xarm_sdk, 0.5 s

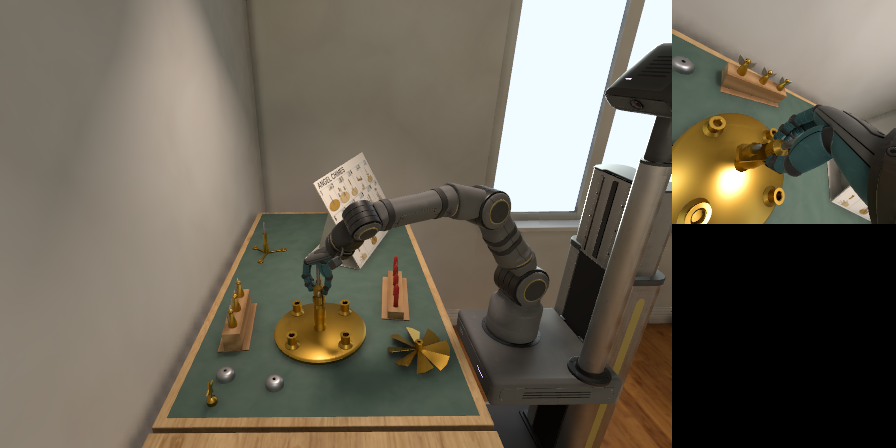R 578 111 928, 0 0 -100, 80 -60 0, 23, tips 13 21 105, 21 55 105, 5 57 105. Base. Camera 533 860 1414, 0 -92 -40, -100 0 -1
arm.set_servo_cartesian([577.8, 110.9, 927.9, -180.0, -0.1, 53.4])
arm.set_gripper_position(241)
arm.move_thumb(12.7, 21.0, 104.5)
arm.move_index(20.7, 55.5, 105.4)
arm.move_middle(4.9, 57.3, 105.3)
base.move(0.0, 0.0, 0.0)

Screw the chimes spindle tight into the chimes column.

arm.set_servo_cartesian([577.1, 111.1, 928.1, -179.8, -0.1, 121.7])
arm.set_gripper_position(232)
arm.move_thumb(12.6, 22.9, 104.5)
arm.move_index(20.1, 56.1, 105.4)
arm.move_middle(5.8, 56.0, 105.3)
base.move(0.1, 0.1, 0.0)
